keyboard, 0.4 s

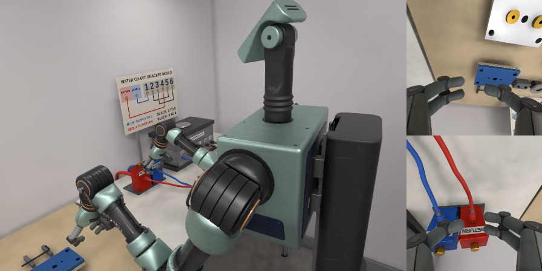R -270 565 1136, -37 91 16, -56 -9 -83, 30, tips 0 -24 129, 12 23 131, -12 23 131. L -388 546 682, -36 90 23, -52 1 -85, 30, tips 0 24 129, 12 -23 130, -12 -23 130. Base. Camera 689, -2 34 94, 100 6 0

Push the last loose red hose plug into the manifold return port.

R> d67 r16 s47 i3 x1
